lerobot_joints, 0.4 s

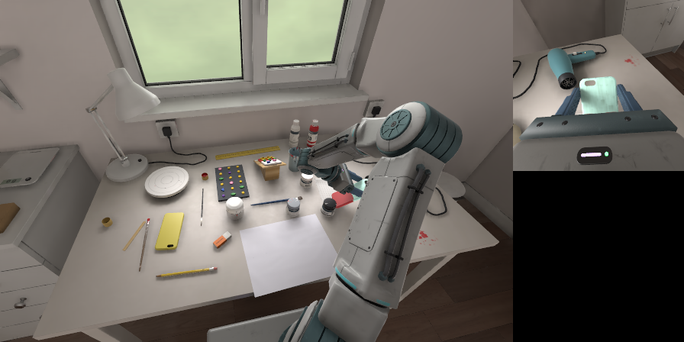R joints 48 46 40 110 -91 87 -34, 473 -331 845, -21 -85 -49, -97 24 0, 69. Torso joints 403. Base. Head -11 42. Camera 5 134 1421, 72 -14 -67, -20 -98 0
{"j1.pos": 47.6, "j2.pos": 45.5, "j3.pos": 40.1, "j4.pos": 110.0, "j5.pos": -91.5, "j6.pos": 87.1, "j7.pos": -33.8, "grip.pos": 63, "t1.pos": 403.2, "forward.pos": 0.0, "left.pos": 0.0, "turn_left.pos": 0.0, "pan.pos": -11.3, "tilt.pos": 42.4}

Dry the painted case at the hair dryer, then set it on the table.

{"j1.pos": 47.6, "j2.pos": 45.2, "j3.pos": 40.1, "j4.pos": 110.8, "j5.pos": -93.2, "j6.pos": 85.7, "j7.pos": -34.5, "grip.pos": 59, "t1.pos": 403.3, "forward.pos": 0.0, "left.pos": 0.0, "turn_left.pos": 0.0, "pan.pos": -11.3, "tilt.pos": 42.4}
